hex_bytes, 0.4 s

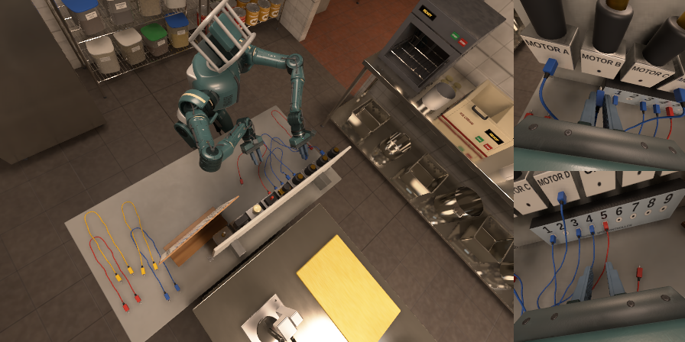R 224 1134 564, 47 68 -57, -78 1 -63, 24. L 465 1098 600, 46 68 -57, -78 0 -62, 13. Base. Camera 1267, 17 90 40, 98 -19 0

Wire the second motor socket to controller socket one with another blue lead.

800800800800800800C838267F5818800800800FFE800800800
